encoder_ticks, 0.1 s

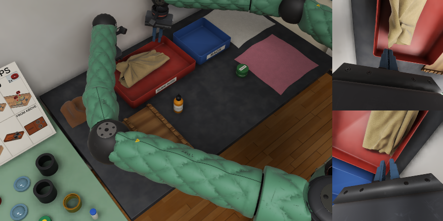R joints 86 13 -90 54 93 -81 -94, 1016 11 73, 0 14 -99, 71 70 10, 13. L joints 86 33 -90 68 87 -87 -55, 988 259 82, 0 0 -100, -100 0 0, 1. Torso joints 672. Base. Camera 106 683 1091, 46 -37 -81, -62 -78 0
3024,2191,1022,2664,3108,1131,979,13,3028,2427,1029,2819,3040,1062,1419,1,672,0,0,2048

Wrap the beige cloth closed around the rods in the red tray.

3024,2191,1022,2664,3108,1131,979,13,3028,2427,1029,2819,3040,1062,1419,3,672,0,0,2048
